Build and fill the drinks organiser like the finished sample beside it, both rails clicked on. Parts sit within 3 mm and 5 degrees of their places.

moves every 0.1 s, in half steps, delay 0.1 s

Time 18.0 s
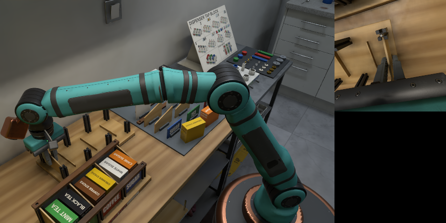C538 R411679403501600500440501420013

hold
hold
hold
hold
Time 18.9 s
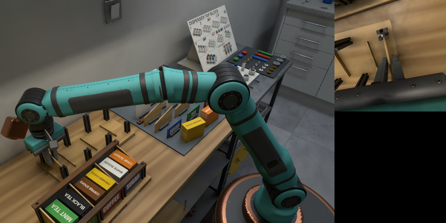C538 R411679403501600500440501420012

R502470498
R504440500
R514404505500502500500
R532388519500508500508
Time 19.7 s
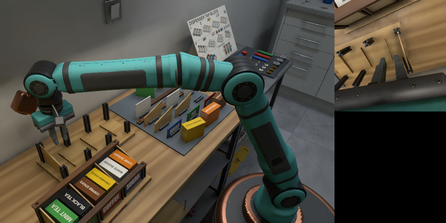C538 R422659411501600500428501431020

R630504585500566500500
R630508587502566500500
R632510587502564500500
R630510587502564500500
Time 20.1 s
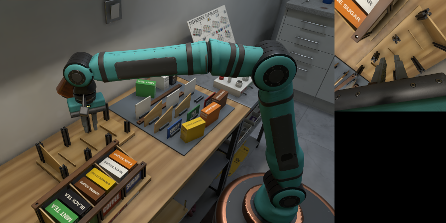C538 R441660423501600499409500459020

R630510587502564500500
R630510587502566500500
R630510587502566500500
R630510587500566500500
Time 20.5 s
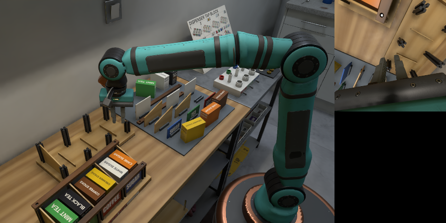C538 R466662440500600500400500501020

R630510587500564498500
R630510585500564498500
R626510584502562498500
R617508578502558500500
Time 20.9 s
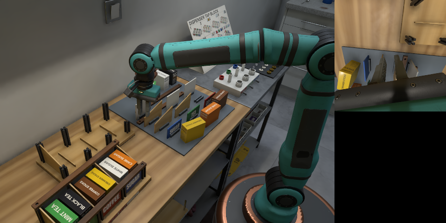C538 R488665455500600499408501539020

R596506564502546500500
R572504548502532500500
R543502528502518498500
hold
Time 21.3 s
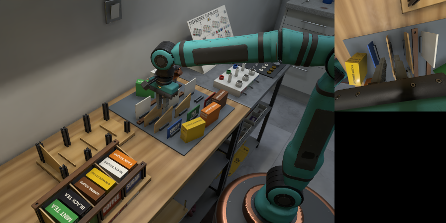C538 R503666465499600499421500562020

hold
hold
hold
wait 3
R500498500
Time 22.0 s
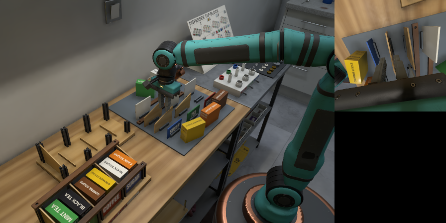C538 R504666466501600500423500563020

hold
hold
R502498500
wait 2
R504526500
R504554500
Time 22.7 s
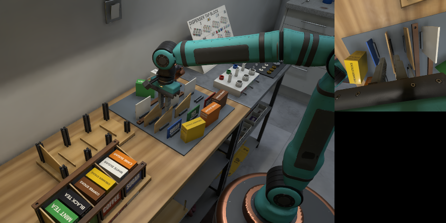C538 R504666466500600500423500563020

R504576500
R502578500
R502558500
R502534500
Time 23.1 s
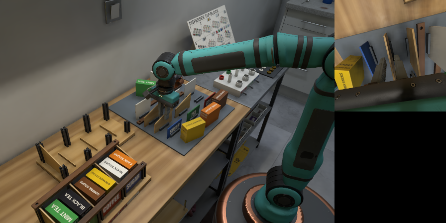C538 R504679466501600500423501563020

R502512500
hold
R502500500
R502498500500502500480
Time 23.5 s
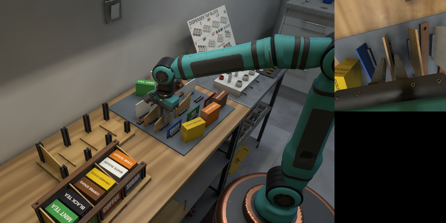C538 R504682466501600500423500563020

hold
hold
hold
hold
hold
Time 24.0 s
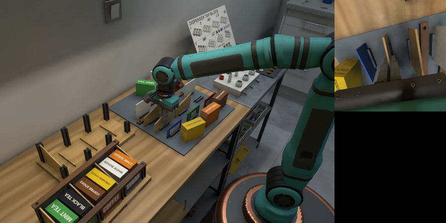C538 R504682466501600500423501564003

R502470500
R496442496500498502500
R475412484500488502500
R449402468500472500500
R415416451500452500500
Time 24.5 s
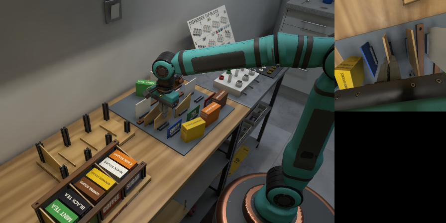C538 R503674466500600500422500563003

R392438439500436500500
R378460430498424500500
R371474427498420500500
R371480425498420500500
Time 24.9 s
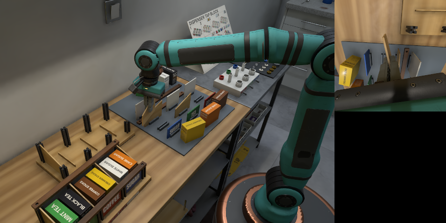C538 R486662456501600500406500533003

R369482425498420502500
R369482425498420502500
R369482425498418502500
R369484425500418502500
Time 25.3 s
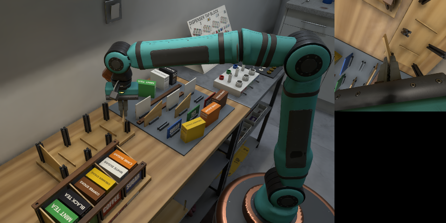C538 R464659444501600500401501486003

R371484427500420502500
R375484428498422502500
R382484434498428500500
R401486444498440500500
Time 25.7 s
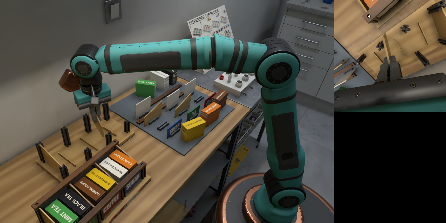C538 R442657431501600501418501442003

R426488458500456500500
R458492476500474502500
hold
hold
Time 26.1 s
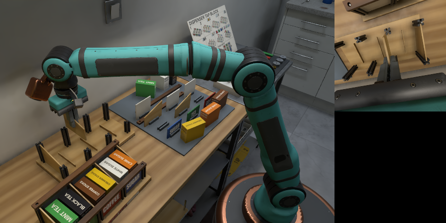C538 R427655423501600501439501421003

hold
hold
hold
R502506500
R502514500
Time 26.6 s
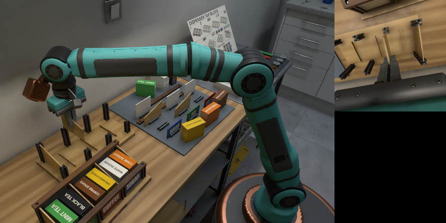C538 R426655423500600501440500420003

R502520500
R502522502
R502526502
R500530504
